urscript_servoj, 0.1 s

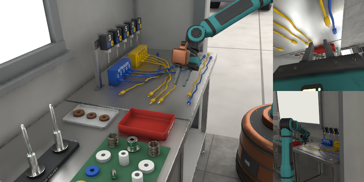R joints -46 5 110 41 39 -67, 497 588 867, 4 65 -76, -100 6 -1, 31. Camera 91 1572 1349, 49 -76 -44, -85 -52 -6
servoj([-0.8059, 0.0849, 1.9185, 0.7102, 0.6887, -1.1639])
rq_move(184)

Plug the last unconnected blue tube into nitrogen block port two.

servoj([-0.8343, 0.0932, 1.9183, 0.7637, 0.7916, -1.3261])
